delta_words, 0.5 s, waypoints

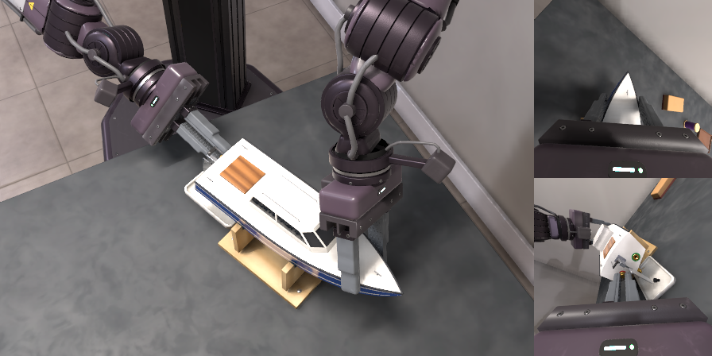R -59 711 493, 72 27 -64, -58 74 -35, 8. L 123 683 306, 10 82 -56, -60 -40 -70, 56. Camera 781, 1 85 53, 100 -1 0

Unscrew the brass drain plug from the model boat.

R left 2 down 1 near 2 tipnear 35 ccw 13 tipleft 31 close 8 L right 0 tipaway 0 close 6
